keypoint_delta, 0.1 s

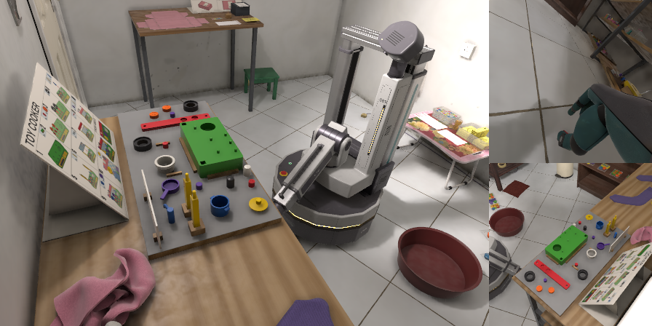R 174 1397 982, 0 100 0, 2 0 -100, 18, tips 15 21 122, 15 71 123, 6 36 87, -9 31 79, -18 32 70. Base. Camera 1473, 2 61 79, 100 -4 0

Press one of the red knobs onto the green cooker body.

R500500500499500496499500505t499502500i500501500m500500500r500500500l500500501 B500500500
